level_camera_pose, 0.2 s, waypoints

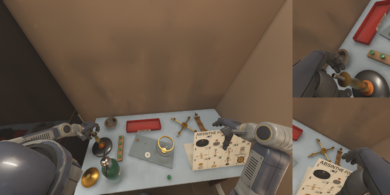R 353 484 257, 0 100 0, 11 0 99, 96, tips 15 -12 123, 21 106 124, 4 106 125, -13 107 122, -28 104 102. L -358 686 373, 0 100 -1, -39 -1 -92, 44, tips 15 -17 124, 24 -76 125, 6 -76 125, -10 -40 66, -21 -39 60. Base. Head 18 43. Camera 907, 0 68 73, 100 0 0
R588621314500600500511500599096t500500500i500500500m500500500r500500500l500500500 L411671343500600499461499408044t500500500i500500500m500500500r500500500l500500500 B500500500 E500500

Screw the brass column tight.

L410671344500600500465500406044
